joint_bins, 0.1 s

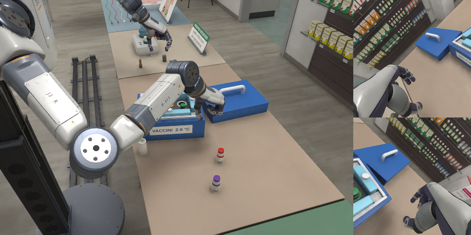R joints 36 45 -43 104 38 -69 33, 579 -233 153, -1 1 -100, 99 16 -1, 22, tips 15 21 124, 15 73 125, 6 43 74, -10 40 65, -21 39 59. L joints 97 61 -119 119 45 -48 69, 519 233 193, 0 0 -100, -98 19 0, 52, tips 15 -13 125, 24 -80 125, 6 -80 125, -10 -40 66, -21 -39 59. Torso joints 855. Base. Camera 295 -889 728, 20 75 -64, 96 -27 -1

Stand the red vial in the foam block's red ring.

125 131 128 117 129 140 124 59 128 128 128 128 128 128 128 128 128 128 128 128 128 128 128 128 128 128 128 128 128 128 137 128 128 128 128 128 128 128 128 128 128 128 128 128 128 128 128 128 128 128
